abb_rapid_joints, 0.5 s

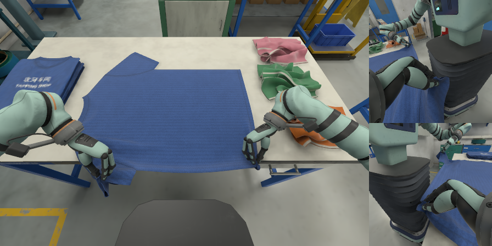R joints 35 61 -34 108 155 -111 4, 302 -212 844, -71 0 -71, 0 100 0, 0, tips 13 29 105, 18 42 106, 3 42 105. L joints 22 70 -17 131 149 -101 7, 248 210 897, -57 -2 -82, -4 100 0, 0, tips 13 -31 105, 18 -43 106, 6 -43 105. Torso joints 198. Base. Head 0 49. Camera 162 0 1302, 51 0 -86, 0 -100 0
T_ROB_R: MoveAbsJ [34.7,61.2,-34.4,107.7,154.9,-111.0,3.7], vmax, fine, tool0;
T_ROB_R: g_MoveTo 0.0;
T_ROB_R: Set_thumb [12.7,29.4,105.1];
T_ROB_R: Set_index [17.7,42.3,105.5];
T_ROB_R: Set_middle [3.0,41.6,104.7];
T_ROB_L: MoveAbsJ [22.2,70.1,-17.5,130.7,149.3,-100.9,6.9], vmax, fine, tool0;
T_ROB_L: g_MoveTo 0.0;
T_ROB_L: Set_thumb [13.5,-30.9,105.3];
T_ROB_L: Set_index [17.5,-43.2,105.6];
T_ROB_L: Set_middle [6.4,-42.8,105.4];
Set_torso [197.9];
Set_base [0.0,0.0,0.0];
Set_head [0.0,48.8];

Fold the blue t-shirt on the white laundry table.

T_ROB_R: MoveAbsJ [36.4,60.4,-35.3,105.4,155.5,-112.0,3.6], vmax, fine, tool0;
T_ROB_R: Set_thumb [16.6,62.0,88.5];
T_ROB_R: Set_index [15.4,21.5,94.6];
T_ROB_R: Set_middle [4.2,32.5,99.6];
T_ROB_L: MoveAbsJ [26.6,69.2,-19.9,127.0,150.7,-102.4,7.4], vmax, fine, tool0;
T_ROB_L: Set_thumb [17.1,-63.6,88.5];
T_ROB_L: Set_index [15.8,-22.7,94.5];
T_ROB_L: Set_middle [4.2,-32.7,99.6];
Set_base [0.0,-0.1,0.0];
